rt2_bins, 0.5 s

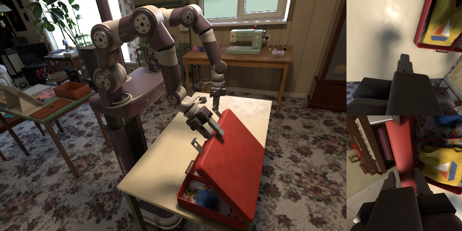R 482 -139 274, 70 -1 -72, -72 -1 -70, 47. L 395 164 210, -1 -20 -98, 0 -98 20, 0. Base. Camera 645 -723 770, -43 73 -54, 89 44 -11

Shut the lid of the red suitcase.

0 121 129 124 129 127 128 34 128 128 128 128 128 128 255 128 128 128
